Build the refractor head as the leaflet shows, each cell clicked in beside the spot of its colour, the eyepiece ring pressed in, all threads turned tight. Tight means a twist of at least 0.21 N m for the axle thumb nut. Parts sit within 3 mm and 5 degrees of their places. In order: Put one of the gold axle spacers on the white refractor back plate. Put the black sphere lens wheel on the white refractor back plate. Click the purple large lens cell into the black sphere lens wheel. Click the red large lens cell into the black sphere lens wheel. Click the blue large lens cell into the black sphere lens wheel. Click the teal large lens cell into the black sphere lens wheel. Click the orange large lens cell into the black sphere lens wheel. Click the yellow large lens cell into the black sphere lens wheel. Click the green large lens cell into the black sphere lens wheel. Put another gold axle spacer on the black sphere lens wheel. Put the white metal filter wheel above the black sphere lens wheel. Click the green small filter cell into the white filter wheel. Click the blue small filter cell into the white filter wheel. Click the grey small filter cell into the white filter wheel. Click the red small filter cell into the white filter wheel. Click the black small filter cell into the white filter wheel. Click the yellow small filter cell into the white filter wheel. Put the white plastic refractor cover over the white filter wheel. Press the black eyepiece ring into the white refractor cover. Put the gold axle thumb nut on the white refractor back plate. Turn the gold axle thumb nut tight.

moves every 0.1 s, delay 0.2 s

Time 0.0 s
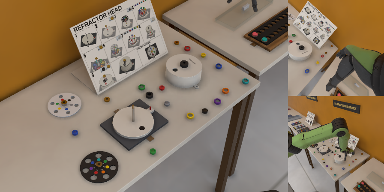C545 R603749636500600500418500557096t515488623i521606624m504606625r487607622e659637621

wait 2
R500499501
R501498502501501501500
R503497504501502502500
R504496505501502503500
R505495507502502503500
R506494509502503504500
R507493510502503505500
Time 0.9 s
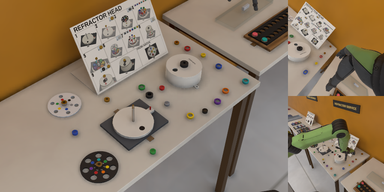C545 R603748638497600501419497558096t515488623i521606624m504606625r487607622e663637622

R508493510502504505500
R509493510503505506500
R509493510503505506500
R509493510503505506500
R510494510503506507500
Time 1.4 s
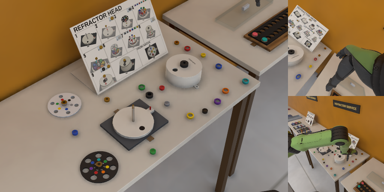C545 R607744644488599506424487564096t515488623i521606624m504606625r487607622e677642623

R511495509503506507500
R510496508503506507500
R510496507503507508500
R509498505502507508500
R507499502502507508500
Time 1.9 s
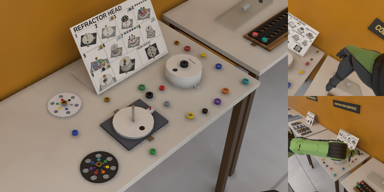C545 R612741649478597513432475570096t515488623i521606624m504606625r487607622e695653621

R505500501502508508500
R503502499501508508500
R501503497500507507500
R498504496500507507500
R496504496500508507500
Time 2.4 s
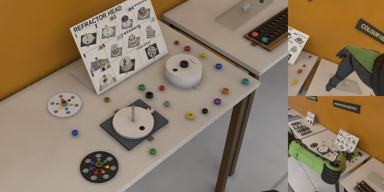C545 R615741651465591521449463578096t515488623i521606624m504606625r487607622e712675613

R494504496499509507500
R493505497499509506500
R491506498498509504500
R490506499497510503500
R489507498496511501500
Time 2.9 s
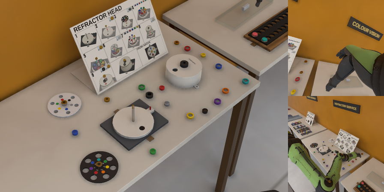C545 R613743649458587525467459585096t515488623i521606624m504606625r487607622e714702602

R488508496495510500500
R486509494493509500500
R484509491492508499500
R481508488491506498500
R478507484490504498500
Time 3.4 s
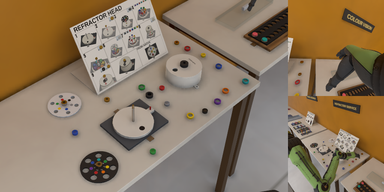C545 R607747647460588525484466593096t515488623i521606624m504606625r487607622e701727591

R476506481490502498500
R476504479490500498500
R475501478490499498500
R475499478491498499500
R476498478491497499500
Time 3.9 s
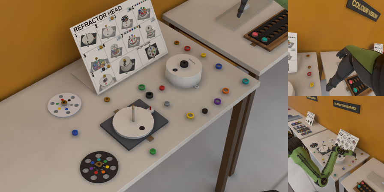C545 R595751638465593511490484598096t515488623i521606624m504606625r487607622e678741582

R478498478492497499500
R480497480493496499500
R483496482494496499500
R485495484495497500500
R488496487496497500500
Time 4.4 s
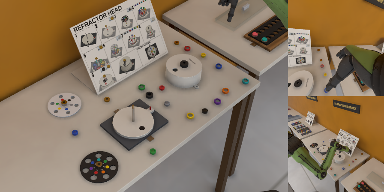C545 R583750625467594495484500599096t515488623i521606624m504606625r487607622e660744575

R491497491497498500500
R495498494
hold
R499499499500499500500
hold
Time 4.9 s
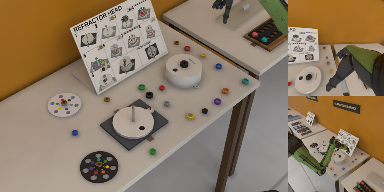C545 R577748619468594487480507598096t515488623i521606624m504606625r487607622e652744572

R500500500500500500500
hold
R500502500
R500508500e500508500
R500515500e500516500
R500521500e500521500
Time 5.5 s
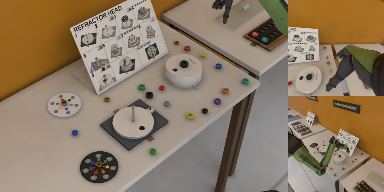C545 R577748619468594487479506598096t515488623i521606624m504606625r487607622e652744572

R500526500e502522498
R500526500e502522498
R500521499e500521499
R500521499e500521500
R500520500e499521500
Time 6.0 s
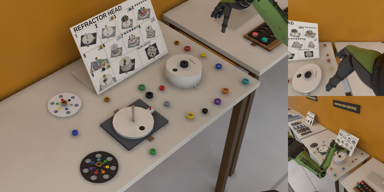C545 R577760619468594487479507598096t515488623i521606624m504606625r487607622e652755572

R500521500e500521500
R500520500e500520500
R500520500e500520500
R500518500e499520501
R500513500e496519502
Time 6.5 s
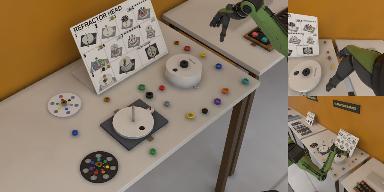C545 R577772619468594487479507598096t515488623i521606624m504606625r487607622e652767572

R499506500
hold
hold
hold
hold
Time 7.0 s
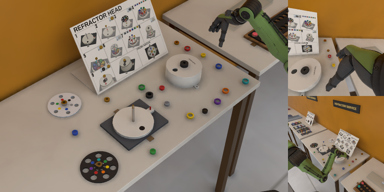C545 R577777619468594487479506598096t515488623i521606624m504606625r487607622e651774572

hold
R500500500i499500500m500495500r500499500
Ri497500500m500471496r500482501
Ri495500500m501447477r501452490
Rm502448460r502438461
Ri497500500m502470456r502457450
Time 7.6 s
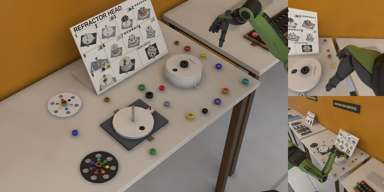C545 R577777619468594487479507598096t515488623i520606624m504596625r487602622e651774572

Rm501490472r502484462
Rm500499489r501498481
Rm500499497r500500492
R500500501t500503501i500493502
R500503508500502500500t500511501i500485501r500500498
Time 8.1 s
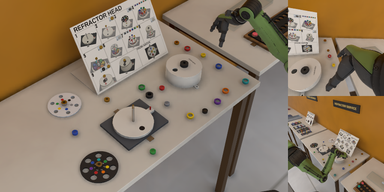C545 R577777619468594487479507598072t515488623i515605624m506544575r490540571e651774572

R499507517500505500500t500511501i500485498
R498511528500507500500t500511500i500489494
R498514536500509500500t500509496i501488483
R498515541500510500500t500511490i501489485
R499514541500509500500t501512483i501490490
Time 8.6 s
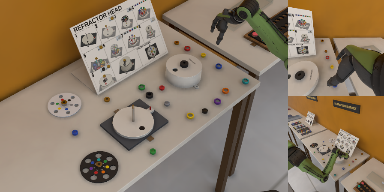C545 R576780626467594489486507599050t515500624i515587622m506543575r490540566e652772576

R500511532501506500500t501510486i500497497
R500507521501504500500t500511492i500496500
R501503511t499503501i501495499m500500499r500500499
Rt500501500i500498500m500501500r500501500
Rt500503498i500497499m500500499r500500499
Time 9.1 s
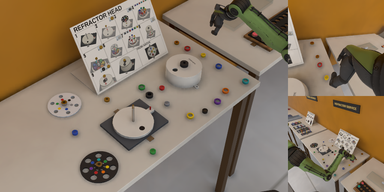C545 R575787643466594493498507600028t517516608i516574608m506543575r490540566e650768584

Rt501511495i501491497m500500497r500500498
Rt501502499i500501500m500499500r500500501 B501500501
Rm500500501r500500501 B507500510
Rt500496501 B518500526
R496501500 B528501540
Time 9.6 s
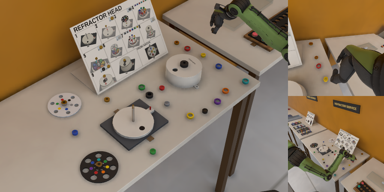C545 R575787645466594494500507600014t516526605i518566606m506543572r490540564e650767585

R494503501 B530501542
B522501531
hold
R507496498
hold
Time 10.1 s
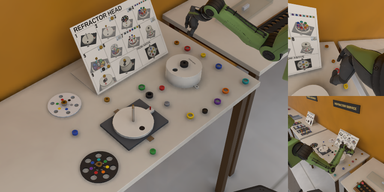C545 R546788641468594489487507599020t517522606i517572607m506544574r490540566e629767589

hold
R496502501
hold
hold
hold
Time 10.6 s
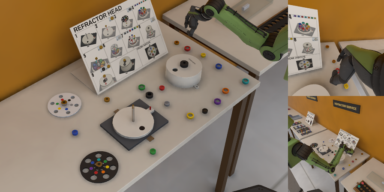C545 R547787641467594490487507599020t517522606i517572607m506544574r490540566e629767589

hold
hold
R497506506500501500500
R497511513500502500500
R497516521500502500500
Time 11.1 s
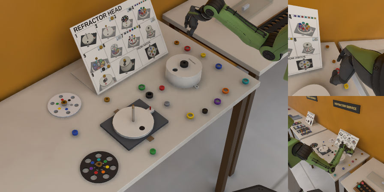C545 R547787641467594490487507599020t517522606i517572607m506544574r490540566e629767589

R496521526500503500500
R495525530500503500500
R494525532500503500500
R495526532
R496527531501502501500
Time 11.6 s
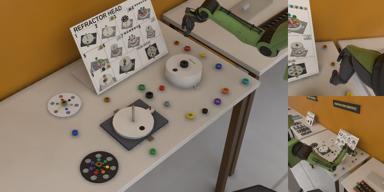C545 R545797652467594491492507599020t517522606i517572607m506544574r490540566e625764593

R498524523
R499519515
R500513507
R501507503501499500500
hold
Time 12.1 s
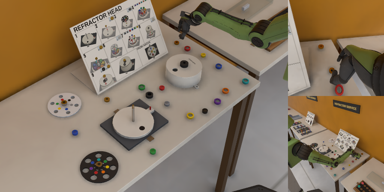C545 R542810665466594491494507600021t517522606i517572607m506544574r490540566e618757598

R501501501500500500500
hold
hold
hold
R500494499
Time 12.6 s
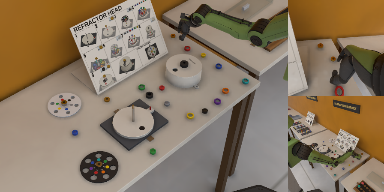C545 R542813666466594492494507600021t517522606i517572607m506544574r490540566e617757598

R501488499500501500500
R501481499500502500500
R501478499500502500500
R502483499500502500500
R503490499
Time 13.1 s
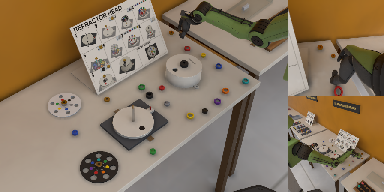C545 R543808666466594492495506600021t517522606i517572607m506544574r490540566e619757598

R502495499500501500500
hold
hold
hold
R500500500 B504500498
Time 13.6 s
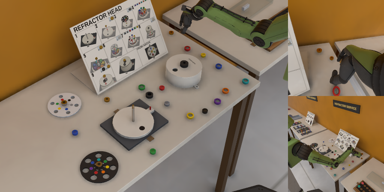C545 R544802666466594493498506600021t517522606i517572607m506544574r490540566e620758598

B516500492
B530500484
B536499477
R497504503 B531499478
B517499487
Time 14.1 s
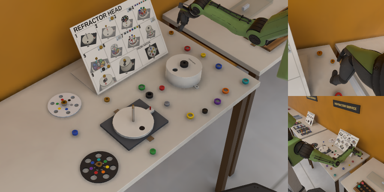C545 R540802671465594494500506600021t517522606i517572607m506544574r490540566e615758602

R504496497
hold
R501497497500500500500
hold
hold
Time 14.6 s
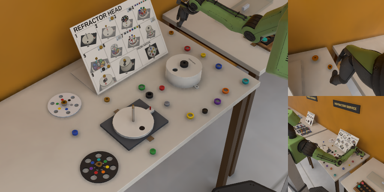C545 R540802678465594495503506600021t517522606i517572607m506544574r490540566e612758607

hold
R502498499
hold
hold
R499508502 B500500500
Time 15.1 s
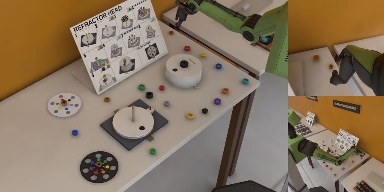C545 R539802678466594495503507600021t517522606i517572607m506544574r490540566e612758607

R499516504500499500500
R499519504500498500500
R499518502
R500513501500499500500
R500508500
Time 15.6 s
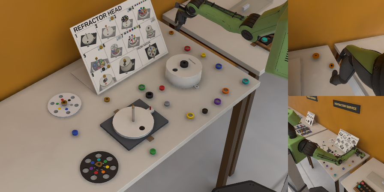C545 R539809679466594494501507600021t517522606i517572607m506544574r490540566e610757607

R500503500
R501501500
hold
R500500500
hold
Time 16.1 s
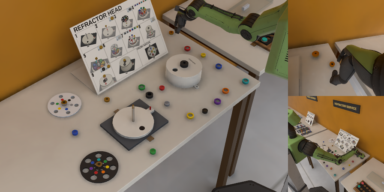C545 R539812679466594494500507600021t517522606i517572607m506544574r490540566e609757607

hold
R499501500
R498502502500499500500
R498503503
R498504504
R498504503
R498503504501499500500
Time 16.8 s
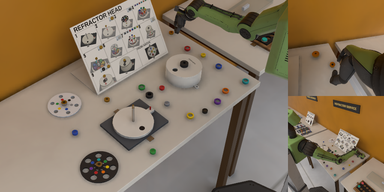C545 R538813680466594494500507600021t517522606i517572607m506544574r490540566e608755608

R498503504
R498504504
R497504503500499500500
R498504503
R498503504
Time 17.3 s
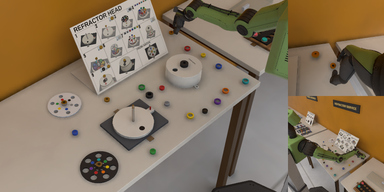C545 R537815682466594493498506600021t517522606i517572607m506544574r490540566e605752609

R498503504
R498504503500499500500
R498504504
R498504504500499500500
R499505503500498500500
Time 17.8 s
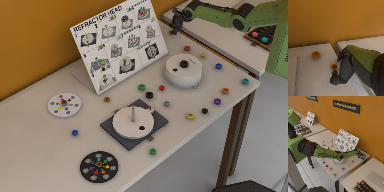C545 R536818684466594493497507600021t517522606i517572607m506544574r490540566e600747611

R500504501e487478507
R501502500501499501500
R500502500502500502500e505508497
R500501501503500502500e512521493
R501501500503500502500
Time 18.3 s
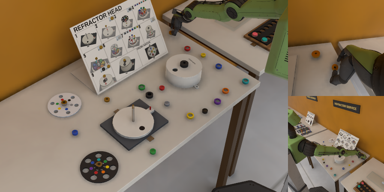C545 R535820685466594492494506600021t517522606i517572607m506544574r490540566e594737614

R501500500503500503500
R501500499503500503500
R501499499503500503500
R501500499503500503500
R501500500503500503500
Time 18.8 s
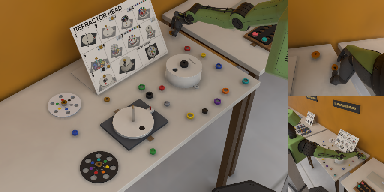C545 R535820685461592497494500600021t517522606i517572607m506544574r490540566e601748611

R500500500502500503500
R500500499502500502500
hold
R501500500501500501500
R501500500502500502500
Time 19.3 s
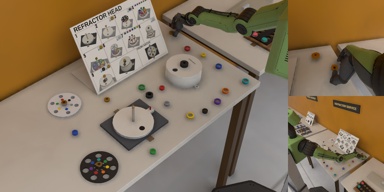C545 R535820685457590501494496600021t517522606i517572607m506544574r490540566e605752609

R501500500502500503500
R501500500502500503500
R501500500502499503500
R501500500503499503500
hold
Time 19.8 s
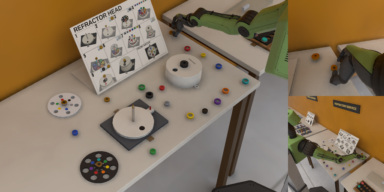C545 R536820686454588503494493600021t517522606i517572607m506544574r490540566e607754608

R500500500501500501500
R500500500501500501500
R501500500501500502500
R501500500502500503500
R501500500502499503500
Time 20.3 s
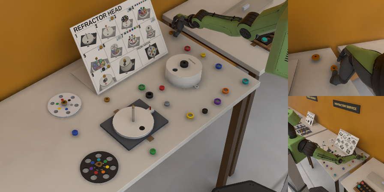C545 R536820686450586506493489599021t517522606i517572607m506544574r490540566e609756608

R501499500502499502500
R500499500501500501500
R500500500501500501500
R501500500501500502500
R501501500502500503500
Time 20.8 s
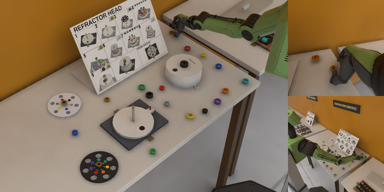C545 R536819686447584508493486599021t517522606i517572607m506544574r490540566e610757607

R501500501502499503500
R501500500502499502500
hold
R500499500501500501500
R500499501501500502500
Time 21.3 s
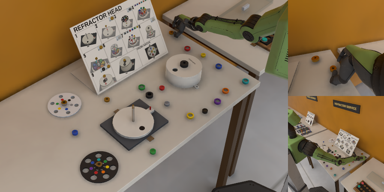C545 R536820686443582510493483598021t517522606i517572607m506544574r490540566e612758607

R501500501502500503500
R501500501502499503500
R501501500502499502500
hold
R501500500500500501500
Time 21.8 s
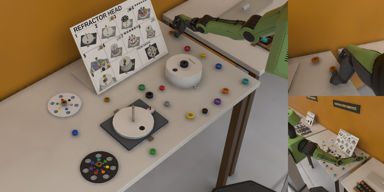C545 R537819687440579512493480598021t517522606i517572607m506544574r490540566e612758607

R501500500501500502500
R501500500501500502500
R500500500501500502500
hold
R499499500500500500500
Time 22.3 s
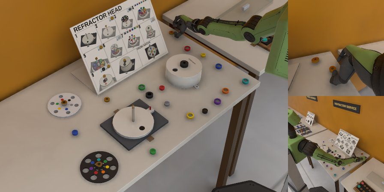C545 R537820687437577513493478597021t517522606i517572607m506544574r490540566e613759606

hold
R500500500
hold
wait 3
R500500499
hold
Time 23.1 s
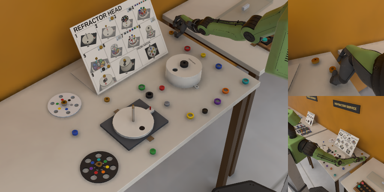C545 R537819687437576513493477597021t517522606i517572607m506544574r490540566e613758607

R500500499
hold
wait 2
R500500500501499502500
R500500501502499502500
hold
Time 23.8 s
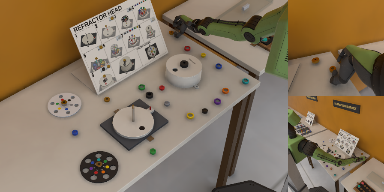C545 R537819687437576513493477597021t517522606i517572607m506544574r490540566e613759606

R500499500501500501500
R501500500501500502500
R501500501502500503500
R500500501502499503500
R500501501502499502500
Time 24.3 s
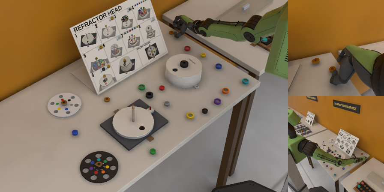C545 R537819687434574514493475597021t517522606i517572607m506544574r490540566e613758607

R500501500501500501500
R500500500501500501500
R500500500501500502500
R500501502502500503500
R500502503502501503500e476476511
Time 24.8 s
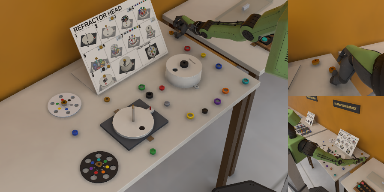C545 R537820687431571516493471596021t517522606i517572607m506544574r490540566e611757607

R500500500502501503500e471469514
R501499497502500502500
R501499497502499502500
hold
R502499499
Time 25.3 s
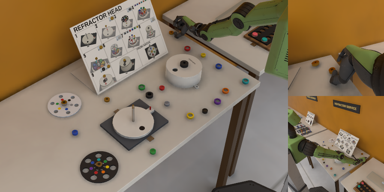C545 R537819688428566519495467594020t517522606i517572607m506544574r490540566e602747612

R501499499501500500500
R500499500501500501500
R501500499
R502499499501500502500
hold
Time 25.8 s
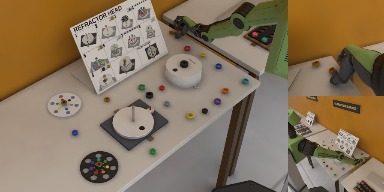C545 R537819687426565520495466594020t517522606i517572607m506544574r490540566e602747612

R501499500501499501500
R501499500501499501500
R501499499501500501500
R501498499501500502500
R501498499
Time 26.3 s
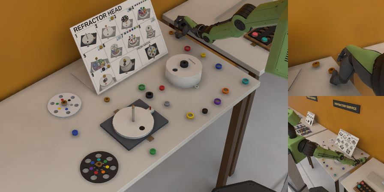C545 R538819687425562520495464593020t517522606i517572607m506544574r490540566e603749611

R502500499501500501500
R501499499501499501500
R501499499501499501500
R501498499501500502500
hold
